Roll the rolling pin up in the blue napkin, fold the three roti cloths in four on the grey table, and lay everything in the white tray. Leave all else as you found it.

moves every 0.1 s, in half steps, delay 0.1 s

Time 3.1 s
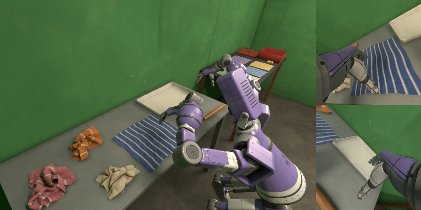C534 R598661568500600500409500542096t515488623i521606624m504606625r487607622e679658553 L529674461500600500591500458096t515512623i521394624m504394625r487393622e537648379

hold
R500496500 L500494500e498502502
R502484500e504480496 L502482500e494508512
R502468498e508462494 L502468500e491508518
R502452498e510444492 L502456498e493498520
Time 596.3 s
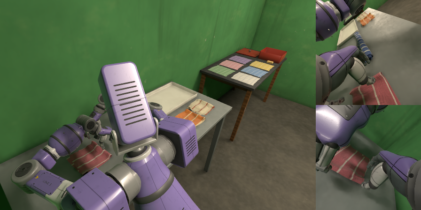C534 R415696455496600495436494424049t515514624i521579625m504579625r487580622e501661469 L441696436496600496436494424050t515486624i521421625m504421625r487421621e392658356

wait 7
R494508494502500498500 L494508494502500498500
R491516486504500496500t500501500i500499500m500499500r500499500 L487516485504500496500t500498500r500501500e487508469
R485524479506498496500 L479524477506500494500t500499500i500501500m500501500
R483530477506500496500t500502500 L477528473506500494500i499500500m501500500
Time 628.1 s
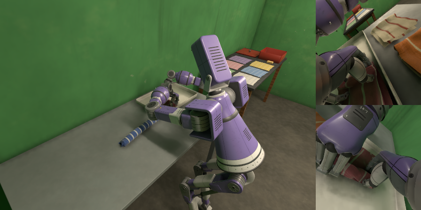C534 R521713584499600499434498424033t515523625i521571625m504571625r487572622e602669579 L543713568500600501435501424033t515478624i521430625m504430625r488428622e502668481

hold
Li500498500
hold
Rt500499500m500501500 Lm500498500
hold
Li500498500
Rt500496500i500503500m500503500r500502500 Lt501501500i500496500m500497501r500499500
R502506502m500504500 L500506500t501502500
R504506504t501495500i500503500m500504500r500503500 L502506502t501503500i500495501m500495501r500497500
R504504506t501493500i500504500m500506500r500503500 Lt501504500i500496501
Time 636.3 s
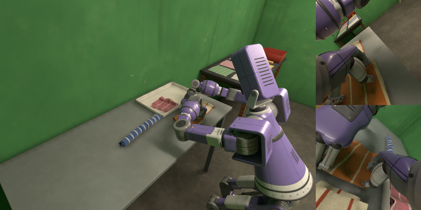C534 R564713545499600499436499424040t515519624i521574625m504574625r487575622e646671543 L589713526500600500435500424040t515481624i521426626m504426625r488425622e543670441

R500500500 L500500500
R500504500 L500504500
R500506500 L500506500
R500508500 L500508500
R500508500 L500508500
L500510500
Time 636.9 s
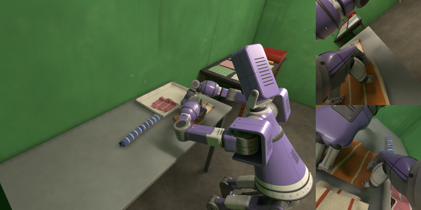C534 R564714545499600499435499424040t515519624i521574625m504574625r487575622e646671543 L590714526500600500435501424040t515481624i521426626m504426625r488425622e543670441

Lt501500501
R500506502 Lm500500501
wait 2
R500506500 Li500499499
Lm500499500
hold
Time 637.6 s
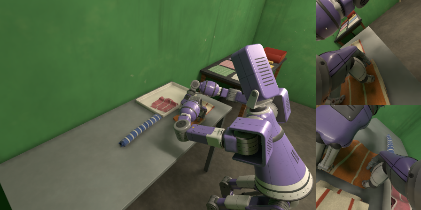C534 R564714545499600500435499424040t515519624i521574625m504574625r487575622e646671543 L590714526500600501435500424040t515481625i521426625m504426625r488425622e543670441

hold
L498508500498500500500i500500501
R500508502500500498500t499501500i500499500m500499500r500498500 Lt501498500m500500501r500501500
Rt500505500i500496500m500495500r500494500 L500508500498500502500t500494499i500504500m500504500r500505500
R500506500 Lt500494500i500505500m500505500
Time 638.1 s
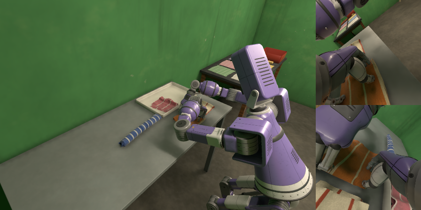C534 R564714545500600500435500424039t515520624i521574625m504574625r487575622e646671543 L590714526500600500435500424040t515481625i521425625m504426625r488425622e543670442

Ri500496500m500495500r500494500 L498508500498500500500i500505500m500505500r500505500
Rt500504500i500495500m500495500r500494500 Lt500496500i500505500m500505500r500505500
R500508502t500504500m500495500r500494500 Lt500495500i500505500m500504500r500505500
Rt500505500i500495500m500495500r500494500 Lt500494500i500505500m500505500r500505500
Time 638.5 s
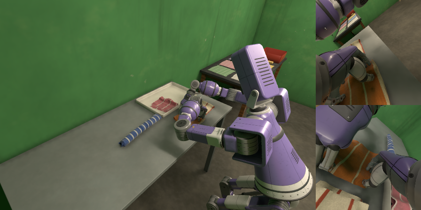C534 R564714545500600500435500424032t515522624i521570625m504568625r487567622e646671543 L590714526499600499435499424031t515476625i521430625m504431625r488431622e543670442

Rt499505500i500495500m500495500r500494500 Lt500494500i500505500m500504500r500505500
Rt499506500i500495500m500495500r500494500 Lt500493499i500505500m500504500r500505500
Rt499506500i500495500m500495500r500494500 Lt501493499i500506500m500505500r500505500
R500508500t500507500i500494500m500495500r500494500 Lt501493499i500506499r500505500
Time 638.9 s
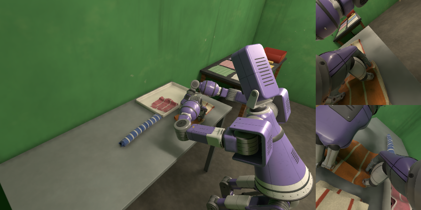C534 R564714545500600500435500424024t515525625i521565626m504562625r487560622e645671543 L590714526499600499436499424022t514472625i521435626m504435625r488438622e543670442

Rt500503499i500494500m500495500r500494499 L498508498i500507500m500505500r500505500
R500506500i500494500m500495500r500494499 Lt500496500i500506500m500505500r500505500
Ri500493500m500494500r500494500 Lt500496500i500506500m500505500r500506500
Ri500493500m500494500r500495500 Lt500495500i500508499m500505500r500506500
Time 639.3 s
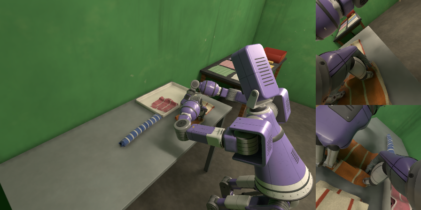C534 R564714545500600500435500424017t515527625i521560626m504557626r487553622e645671543 L590714526499600500435499424013t515467624i521440626m504439625r488443622e543670442

R502508502i500492499m500494500 Lt500494500i500508499m500506500r500506500
Ri500492498m500494499 Lt500496499i500508498m500506499r500506499
Rt500503500i500495499m500499499 Lt500497499i499503499m500507499
Rt501516496i499491497m501496498 Lt501491498i499505499m500503499
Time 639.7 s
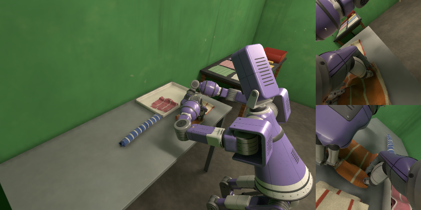C534 R564714545500600500436500424007t515528624i521551626m504550626r487547621e645671543 L590714526500600500435499424008t514467626i522446626m504444626r487450622e543670442

Rt502528490i499486493m501494496 L498508498t502478493i499511496m501505497
R500508500t503532486i498482491m501491495 Lt504467487i498518492m501508495r500501500
Rt503530487 Lt505462483i498521490m501510495
Lt505464483
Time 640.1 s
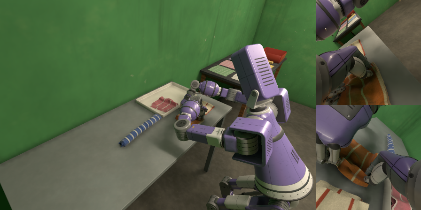C534 R564714545500600500435500424000t515534623i520548625m504548625r487547621e646671543 L590714526499600499435499424002t514465625i523449626m504447625r487451622e543670442

Rt503530487m501490495 Li495517492
Ri498482491 L498508500i497519491
Rm499489495
hold
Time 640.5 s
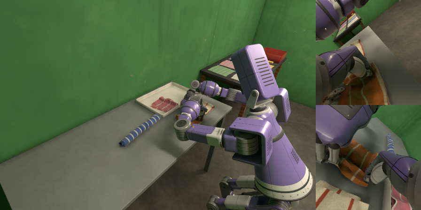C534 R564714545500600500435500424000t516535623i521549625m508548625r487547621e646671543 L590714526499600499435499424001t513464625i520449626m504447625r487451622e543670442

Rm497490495
Rt503531486
hold
Ri498481491
R502506500 L498506500
R500504500 L498504500
R500498500i498481490m497490495 L498498498
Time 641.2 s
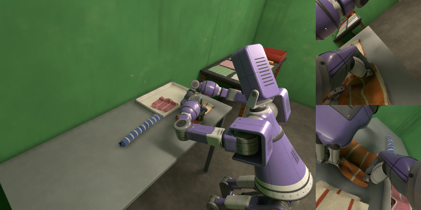C534 R564714545500600500435500424000t516534624i521548625m508548625r487547621e646671543 L590714526499600499436499424001t513464625i522450626m504447625r487452622e543670442

R500492500 L498494498
R500486500 L498488498
R498482498 L498484498
R498482498m497489494 L498482498
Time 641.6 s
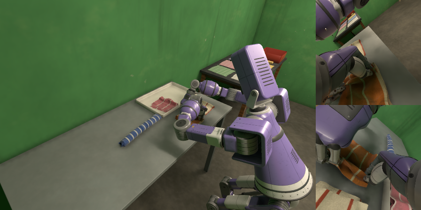C534 R564713545500600500435500424000t516534624i520548625m508548626r487547621e645671543 L589712526499600499436499424001t513464625i522449626m504447625r487452622e543669442

R500482498 L498482498
R500482500500498500500 L500482498
R500482500 L500482498
R498484498t503532486 L500484500502498498500
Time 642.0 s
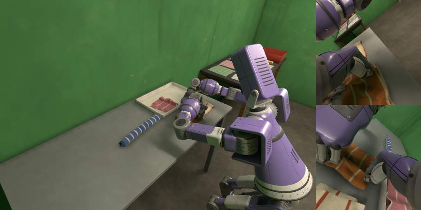C534 R564709545500600500436500423000t516534624i520548625m504548626r487547621e645669543 L589709525499600499436499424001t513464625i522449626m504447625r487452622e542667442

R498486498 L498486500
R498490500 L498490500500500500500
R500492500i498480490 L500492500
hold
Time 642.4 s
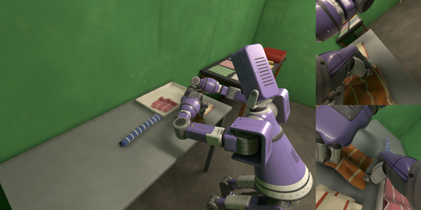C534 R563706545500600500436500423000t516535624i520549625m504548626r487547621e645668544 L589706525500600500436500423001t513464625i522449626m504447625r487452622e542666442

hold
hold
hold
R500504500 L500502500
R500506500 L500506500
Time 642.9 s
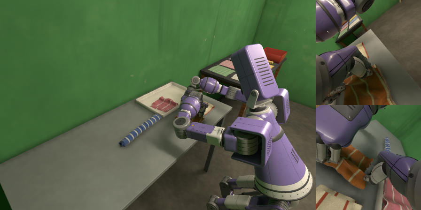C534 R563705545500600500436500423000t516535624i521549625m504548626r487547621e645668544 L589705525500600499436499423001t513464625i522449626m504447625r487452622e542666442

R500510502 L500510500
R500512502 L502514502
R502516502 L502516502
R502518502 L502518502
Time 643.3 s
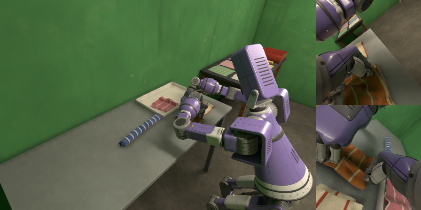C534 R563708545500600500436500423000t516535624i521549625m504548626r487547621e645669544 L589707526500600499436499423001t513464625i522449626m504447625r487452622e542667442

R502518502 L502518502502500498500
R502518502 L502518502
R502518502 L502518502
R502516502 L502516502
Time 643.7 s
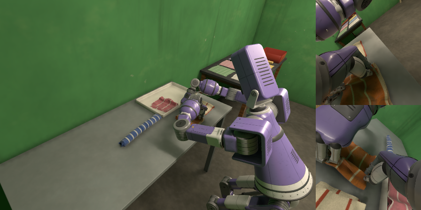C534 R564711545500600500436500423000t516535624i521549625m504548626r487547621e645670543 L589711526500600500436500423001t513464625i522449626m504447625r487452622e543669442

R500510500 L502510502
R500506500 L500508500
hold
hold
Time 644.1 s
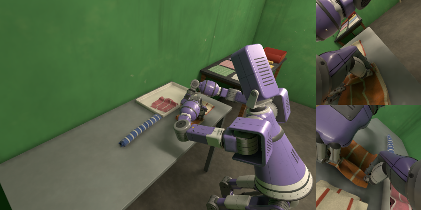C534 R564713546500600500436500423000t516535624i521549625m504548626r487547621e645671543 L590713526500600500436500423001t513464625i522449626m504447625r487452622e543671442

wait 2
R500502500 L500502500
R500504500
R500506500 L500504500
Rt503532486
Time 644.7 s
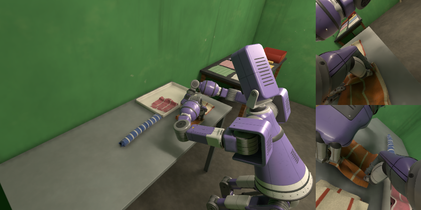C534 R564714546500600500436500423000t516535624i521549625m504548626r487547621e645671543 L590713526500600500436500423001t513464625i522449626m504447625r487452622e543671442

Rt502528488i498483492m501492495r500501500 Lt505469486i498516492m500507496r500499500
R500498502t501516495i499495497m500501498r500507501 L500502500t503483493i499504497m500501498r500494500
Rt499503499i500509501m500510499r500510500 L500500500t502498498i500494499m500495500r500490500
R500498500t499498500i500508499m500511500r501508500 Lt502503500i501490501m500494501r501494499
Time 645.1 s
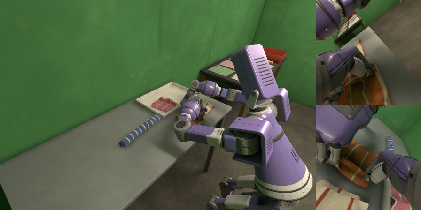C534 R564714546500600500436500423000t516536624i521550625m504551625r487551622e645671543 L590713526500600500436500423002t513463624i520447626m504445625r487449622e543671442

Rt499496501i500511500m500510500r500508500 Lt502504501i500492500m500495501r500492500
Ri500507500m500505500 Lt502505501r500495500
Ri500504501m500501500 Lt501502500i500499499m500499500
Rt500499500m500500501r500502500 Lt500500499i500501500r500499500
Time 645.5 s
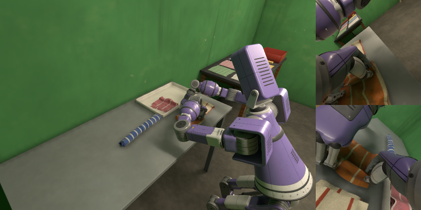C534 R564714546500600500436500423013t515533624i521561625m504561625r487560622e645671543 L590713526500600500436500423013t515467625i521439625m504439626r487440622e543671442

Rt500497500i500502500m500502500r500503500 Lt500502500i500498500m500497500r500497500
R500502502 L500502502r500497500
R500504502 L502504502
R500506500 L502506500t500501500m500500499
R500506500t500496500i500503500m500504500r500503500 L500506500t500504500i500497500m500497500r500496500
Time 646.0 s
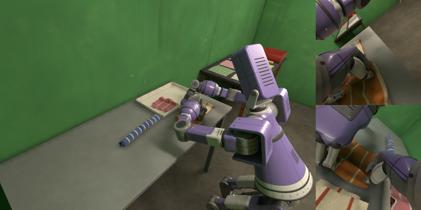C534 R564714546500600500436500423017t515531624i521563625m504563625r487563622e645671543 L590714527500600500436500423017t515469624i521437625m504437625r487437622e543671442

R500506500i500504500 L500506500t500505500r500497500
Rt501495500i500505500 L500506500
Lm500499500
R502506500t501492501i500507501m500503501r500504500 Lt500509500i500497500m500497500r500497500
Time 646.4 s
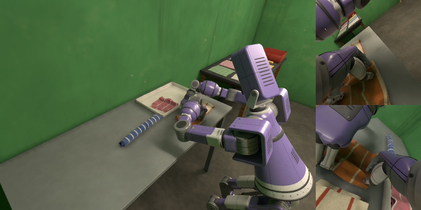C534 R564714546500600500436500423022t515529624i521565625m504566625r487566622e645671543 L590714527500600500436501423021t515470624i521434625m504434625r487434622e544671442

Rt500492501 Lt500510501m500497500
Ri501506501m500502500 Lt500510501i500497500r500497500
L498506500m500498500
Rt500492500i501507500m500505500r500503500 Lt501510501i500496500m500496500r500496500
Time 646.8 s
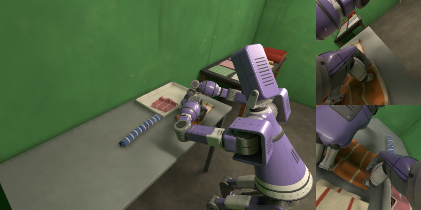C534 R564714546500600500436500423031t515524624i521570625m504569625r487570622e645671543 L590714527500600500436501423029t514476624i521431625m504431625r487431622e544671442

Ri500507500m500504500 Li500497500m500497500r500497500
R500506502
Rt500494500i500505500m500502500r500502500 Lt501507500i500499500m500499500r500499500
Rt500494500i500505500m500503500r500503500 L498506500t501508500i500497500m500497500r500497500
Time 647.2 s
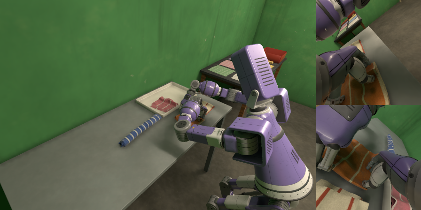C534 R564714546500600500436500423039t515519624i521575625m504572625r487573622e645671543 L590714527500600500436500423038t515481624i521428625m504428625r487427622e544671442

Rt500494500i500505500m500503500 Lt501506500i500498500m500498500r500498500
Rt500494500i500505500m500504500r500502500 Lt501507500i500497500m500497500r500497500
R502506502
Rt500495501 Lt501504501
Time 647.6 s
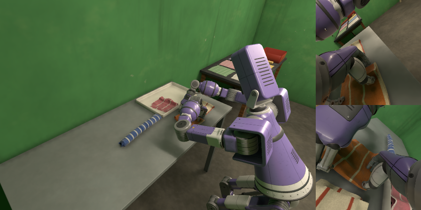C534 R564714546500600500436500423044t515517624i521578625m504575625r487576622e645671543 L590714527500600500436500423044t515485624i521425625m504425625r487425622e544671442

Rt500503500i500499500m500499500r500496500 Lt501502501
Rt501511499i500494500m500496500 Lt501501501
Rt501519497i499489499m500494499 Lt501500501
Rt501519497i499489499m500494499r500498500
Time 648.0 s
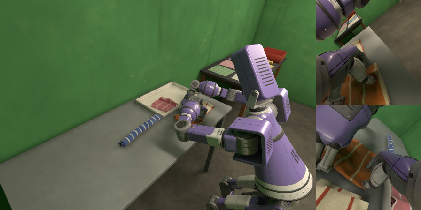C534 R564714546500600500436500423038t515522623i521576625m504574625r487572622e645671543 L590714527500600500436500423047t515486625i521424625m504424625r487424622e544671442

Rt500511498m500495499r500496500 Lt501499500
Rt500501500i500496500m500496500r500495500 Lt501499500
Rm500497500r500494500 L500506500t501498500
Rt500496502m500498501 L500504500
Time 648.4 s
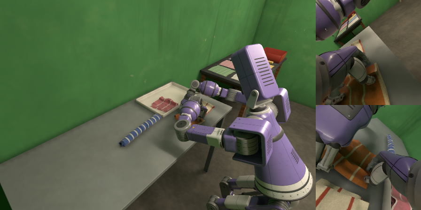C534 R564714546500600500436500423017t516535621i520568624m504568624r487568622e645672543 L590714527500600500436500423046t515485625i521424625m504424625r487424622e544671442

R502500500t500494502i500501501m500501501r500501500 L500502500t500498500
R502494500t499491502i500502501m500504501r500505500 L498496500i500499500m500499500r500499500
R500488500t499485502i501509501m500510501r500510500 L498490500
R498484500t499493501i501502500m500503500r500504500 L496486500t500500499i500498500m500498500r500498500
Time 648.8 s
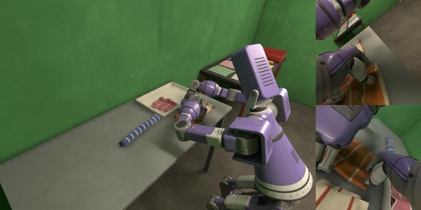C534 R564714546500600500436500423027t515527624i520569625m504569625r487569622e646671543 L590713527500600500436500423045t515484625i521424625m504424625r487423622e544671442

R498486498t500492500i500506500m500506500r500506500 L496486500
R498488498t500498500i500501500m500501500r500502500 L496486500t500502500i500498500m500498500r500498500
R498490498t500493500i500507500m500506500r500507500 L496490500t500502500i500498500m500498500r500498500
R498492498t500498500i500502500m500501500r500502500 L496492500t500503500i500497500m500497500r500497500
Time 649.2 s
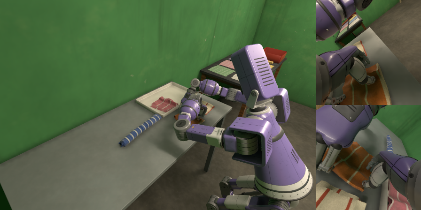C534 R564711546500600500436500423041t515519624i521575625m504575625r487575622e645670543 L589711527500600500436500423048t515485624i521422625m504422625r487421622e543670442

R498496498t500494500i500506500m500506500r500506500 L496496500t500503500i500497500m500497500r500497500
R498496498t500498500i500501500m500502500r500502500 L496496498
R498498498t500495500i500505500m500505500r500505500 L496498498t500503500i500497500m500497500r500497500
R498500496 Lm500498500
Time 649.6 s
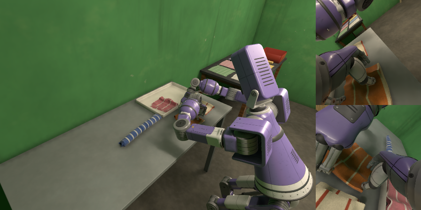C534 R564710545500600500436500423051t515514624i521580625m504580625r487581622e645670543 L588710526500600500436500423054t515488624i521419625m504418625r487418622e543669442

Rm500503500
hold
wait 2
R500498502500506500500t500499500i500501500m500501500r500501500 L496500496500506500500t500501500i500499500m500499500
R500498502500512500500t500497500i500502500m500502500r500502500 L494500490500510500500t500502500i500498500m500498500r500498500
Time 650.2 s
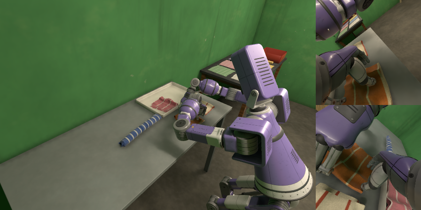C534 R564710545500600500436500423057t515511624i521583625m504583625r487583622e645670543 L588709526500600500436500423058t515490624i521417625m504417625r487416622e542669442

R500498504500516502500 L491500486498514500500
R502500504500516502500 L491500486498516502500
R502500504500514500500 L492500488500512502500
R502502502 L496502490500506500500
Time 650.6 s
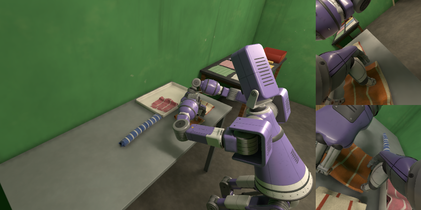C534 R564709546499600500429499430061t515509624i521585625m504585625r487585622e648671544 L587709524500600499429500429061t515491624i521415625m504415625r487414622e542669441

R500508500 L498508494
R500514500 L498514496500502500500
R500516500 L498516498
R502514502 L500514500
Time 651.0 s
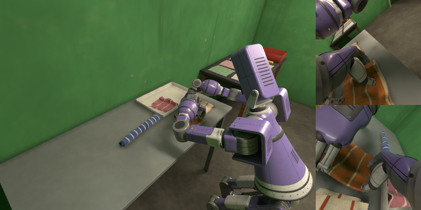C534 R564711546500600500427500432061t515508624i521585625m504585625r487585622e649671543 L586711522500600500427500432061t515491624i521415625m504415625r487414622e541670439

R500510502 L500510500
R500504500
hold
hold
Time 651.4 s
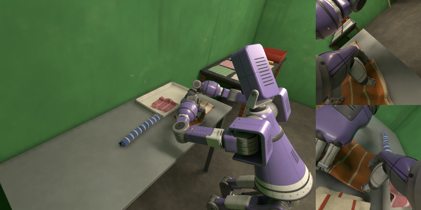C534 R564713546500600500427500432061t515508624i521585625m504585625r487585622e649672543 L586713522500600500427500432061t515491624i521415625m504415625r487414622e542671439

hold
R500504502 L500504500
R500508502 L500508500
R500510500 L500510500
R500512500 L500510500
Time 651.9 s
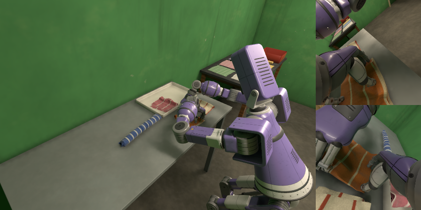C534 R564713546500600500427500432062t515508624i521585625m504585625r487585622e649672543 L586714522500600500427500432061t515491624i521415625m504415625r487414622e542671439

R500510500t500501500 L500512500
R500508500 L500512500
hold
R500510500t500502500
hold
Lt501499501
Lm500498501
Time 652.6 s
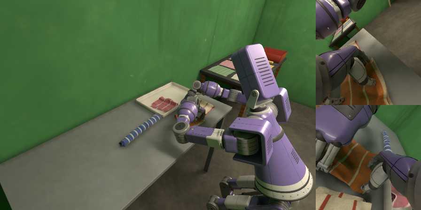C534 R564714546500600500427500432062t515507624i521585625m504585625r487585622e649673543 L586714522499600500427500432062t515492624i521415625m504416625r487414622e542672439

Rt500503500 Lt501498501
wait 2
L500512500498500500500m501498500
Rt500506500i500496500m500496500r500496500 L500510500t500498500i500504500m500503500r500504500
R500512500i500495500m500495500r500495500 Lt500497499i500505500m500505500r500505500
Li500505500
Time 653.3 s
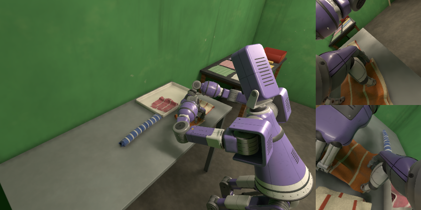C534 R564714546500600500427500432060t515509624i521584625m504584625r487583622e649673543 L586714522499600500427499432061t515492625i521417625m504416625r487416622e542671439

Rt500505500i500495500m500495500r500495500 Lt500496500i500505500m500505500r500505500
Rt500505500i500495500m500495500r500495500 L498510498t501494500i500505500m500505500r500505500
Rt500505500i500495500m500495500r500495500 L498512498i500505500r500505500
Rt500505500i500495500m500495500r500494500 Li500505500m500504500r500505500
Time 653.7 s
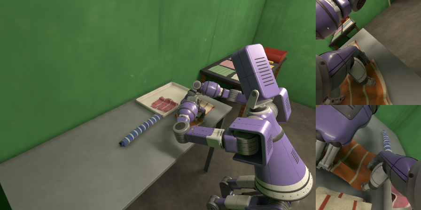C534 R564714546499600500427500432053t515511624i521580625m504578625r487577622e649673543 L586714522499600500427499432054t514490624i521422625m504422625r487423622e542672439

Rt500505500i500495500m500495500r500494499 Lt501494500i500505500m500504500r500505500
Rt500505500i500495500m500495500r500494499 L498510500i500505500r500505500
Rt500505500i500495500m500495500r500494500 Lt501494500i500505500m500504500r500505500
Rt500505500i500495500m500495500 Lt501494500i500505500m500504501r500505500
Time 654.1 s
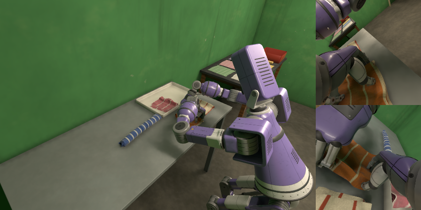C534 R564714546499600500427500432046t515513624i521577625m504572625r487570621e649673543 L586714522499600500427499432047t515488624i521426625m504425625r487429622e542672439

Rt500506500i500495500m500495500r500495500 Lt500494500i500505500m500504501r500506500
Ri500495500m500495500r500494500 L500512500t500494500i500505500m500504500r500506500
R500510502t500506500i500494500m500495500 Lt500494500i500505500m500505500r500506500
Rt500506500i500494500m500495500r500495500 Lt501494500i500506500m500505500r500506500
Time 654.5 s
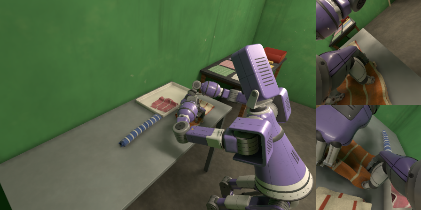C534 R564714546499600500427500432038t515517624i521573626m504566625r487563622e649673543 L586714522499600500427499432039t514484624i521431626m504430625r487436622e542672439

Rt500506500i500494500m500495500r500495500 Lt501494500i500506500m500504500r500506500
R502512500t500506500i500494500m500495500r500495500 Lt501494500i500506500m500505500r500506500
Rt500506500i500493500m500495500r500495500 L498510498t501493500i500506500m500504500r500506500
Rt500506500i500493500m500495500r500494500 Lt501493500i500506500m500504501r500506499
